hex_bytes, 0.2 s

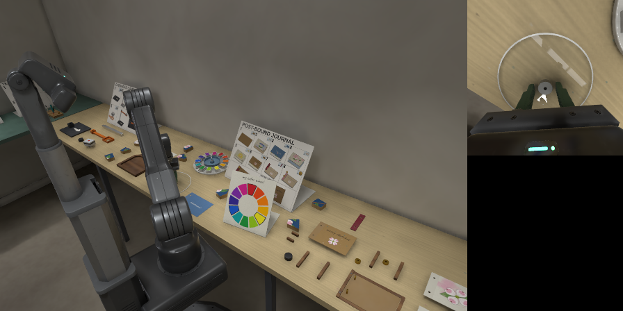R -387 908 1267, 0 100 0, 99 0 12, 43. Base. Camera 928, -4 53 85, 100 7 0

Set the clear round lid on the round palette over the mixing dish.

7FD8028177FE7F78009CF800800800
